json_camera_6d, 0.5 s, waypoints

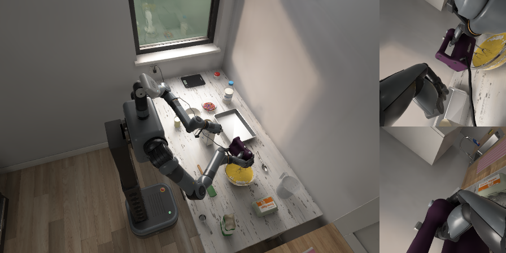R 410 190 1554, 79 -46 40, 61 68 -42, 27, tips 16 18 124, 25 63 123, 6 59 124, -16 81 121. L 205 48 1661, 36 31 88, -93 0 38, 0, tips 23 -43 81, 23 -47 124, 6 -44 75, -13 -41 67. Base. Camera 1552, 6 -62 -78
{"right": {"position": [0.410, 0.190, 1.554], "rotation": [0.073, -0.571, -0.818, 0.606, 0.677, -0.418], "gripper": 0.027, "thumb": [0.016, 0.018, 0.124], "index": [0.025, 0.063, 0.123], "middle": [0.006, 0.059, 0.124], "ring": [-0.016, 0.081, 0.121]}, "left": {"position": [0.205, 0.048, 1.661], "rotation": [-0.123, 0.950, -0.289, -0.926, -0.005, 0.379], "gripper": 0.000, "thumb": [0.023, -0.043, 0.081], "index": [0.023, -0.047, 0.124], "middle": [0.006, -0.044, 0.075], "ring": [-0.013, -0.041, 0.067]}, "base": [0.000, 0.000, 0.000]}

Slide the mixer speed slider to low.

{"right": {"position": [0.368, 0.171, 1.562], "rotation": [0.090, -0.562, -0.822, 0.608, 0.685, -0.402], "gripper": 0.012, "thumb": [0.025, 0.051, 0.117], "index": [0.023, 0.042, 0.116], "middle": [0.006, 0.056, 0.123], "ring": [-0.019, 0.074, 0.120]}, "left": {"position": [0.203, 0.048, 1.661], "rotation": [-0.123, 0.950, -0.288, -0.925, -0.004, 0.380], "gripper": 0.000, "thumb": [0.023, -0.044, 0.080], "index": [0.023, -0.049, 0.125], "middle": [0.006, -0.044, 0.075], "ring": [-0.013, -0.040, 0.067]}, "base": [0.000, 0.000, 0.000]}
